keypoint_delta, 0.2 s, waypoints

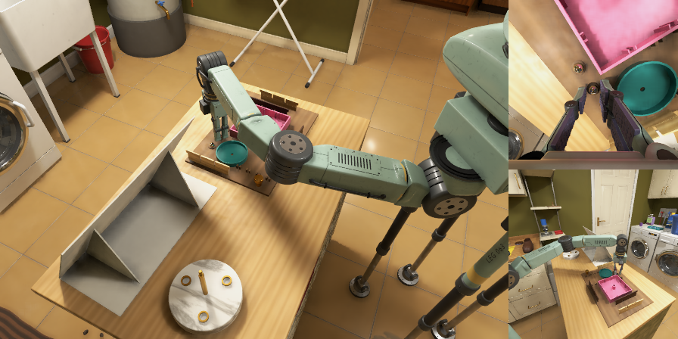R -110 823 859, 0 100 0, 49 0 -87, 23. Base. Camera 861, 0 76 65, 100 0 0

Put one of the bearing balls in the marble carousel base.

R500506500500500500500500500 B500500500
